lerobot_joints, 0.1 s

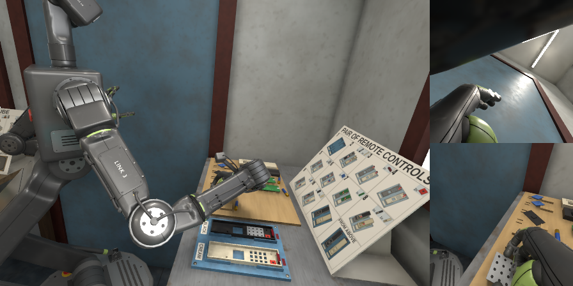R joints 15 47 -2 91 96 -97 -34, 370 -300 14, -41 33 -85, 57 82 4, 24, tips 16 20 106, 16 74 107, 6 43 68, -10 41 61, -21 40 55. L joints -45 16 -17 139 6 65 -5, 218 147 264, 84 -24 49, 44 -24 -86, 96, tips 15 12 123, 21 -106 124, 4 -106 125, -13 -107 122, -28 -104 102. Torso joints 361. Base. Camera -17 -821 435, 56 76 -33, 81 -58 8
{"right_j1.pos": 14.6, "right_j2.pos": 46.6, "right_j3.pos": -1.9, "right_j4.pos": 90.6, "right_j5.pos": 96.4, "right_j6.pos": -96.9, "right_j7.pos": -33.9, "right_grip.pos": 25, "right_thumb_x.pos": 16.3, "right_thumb_y.pos": 19.5, "right_thumb_z.pos": 106.3, "right_index_x.pos": 16.4, "right_index_y.pos": 74.0, "right_index_z.pos": 107.5, "right_middle_x.pos": 6.5, "right_middle_y.pos": 43.5, "right_middle_z.pos": 68.2, "right_ring_x.pos": -9.9, "right_ring_y.pos": 40.6, "right_ring_z.pos": 60.8, "right_little_x.pos": -21.3, "right_little_y.pos": 39.9, "right_little_z.pos": 55.0, "left_j1.pos": -44.8, "left_j2.pos": 15.6, "left_j3.pos": -17.4, "left_j4.pos": 138.6, "left_j5.pos": 5.9, "left_j6.pos": 65.5, "left_j7.pos": -4.8, "left_grip.pos": 100, "left_thumb_x.pos": 15.0, "left_thumb_y.pos": 12.0, "left_thumb_z.pos": 123.1, "left_index_x.pos": 21.1, "left_index_y.pos": -105.7, "left_index_z.pos": 124.2, "left_middle_x.pos": 4.0, "left_middle_y.pos": -106.2, "left_middle_z.pos": 125.3, "left_ring_x.pos": -12.5, "left_ring_y.pos": -106.9, "left_ring_z.pos": 121.6, "left_little_x.pos": -28.2, "left_little_y.pos": -104.4, "left_little_z.pos": 102.2, "t1.pos": 360.7, "forward.pos": 0.0, "left.pos": 0.0, "turn_left.pos": 0.0}

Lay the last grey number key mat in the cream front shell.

{"right_j1.pos": 15.2, "right_j2.pos": 46.8, "right_j3.pos": -1.9, "right_j4.pos": 90.3, "right_j5.pos": 96.6, "right_j6.pos": -97.2, "right_j7.pos": -33.7, "right_grip.pos": 22, "right_thumb_x.pos": 16.2, "right_thumb_y.pos": 20.7, "right_thumb_z.pos": 105.9, "right_index_x.pos": 16.4, "right_index_y.pos": 70.9, "right_index_z.pos": 106.8, "right_middle_x.pos": 6.5, "right_middle_y.pos": 43.5, "right_middle_z.pos": 68.1, "right_ring_x.pos": -10.0, "right_ring_y.pos": 41.0, "right_ring_z.pos": 60.5, "right_little_x.pos": -20.9, "right_little_y.pos": 40.1, "right_little_z.pos": 54.7, "left_j1.pos": -44.8, "left_j2.pos": 15.6, "left_j3.pos": -17.4, "left_j4.pos": 138.6, "left_j5.pos": 5.9, "left_j6.pos": 65.5, "left_j7.pos": -4.8, "left_grip.pos": 100, "left_thumb_x.pos": 15.0, "left_thumb_y.pos": 12.0, "left_thumb_z.pos": 123.1, "left_index_x.pos": 21.1, "left_index_y.pos": -105.6, "left_index_z.pos": 124.2, "left_middle_x.pos": 4.0, "left_middle_y.pos": -106.2, "left_middle_z.pos": 125.3, "left_ring_x.pos": -12.6, "left_ring_y.pos": -106.9, "left_ring_z.pos": 121.5, "left_little_x.pos": -28.2, "left_little_y.pos": -104.3, "left_little_z.pos": 102.2, "t1.pos": 360.7, "forward.pos": 0.0, "left.pos": 0.0, "turn_left.pos": 0.0}
